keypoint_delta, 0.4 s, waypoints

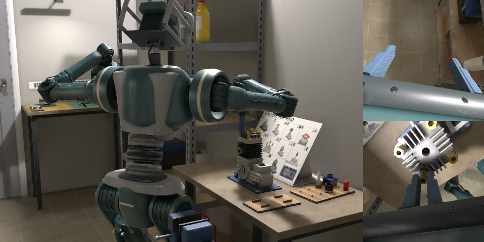R 262 375 1798, 1 100 0, 1 0 -100, 12. L -377 190 2025, -17 74 65, 97 0 25, 95. Base. Camera 612, 0 18 98, 100 1 0

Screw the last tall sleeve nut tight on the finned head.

R501500500517500488479500512 L500500500 B500500500
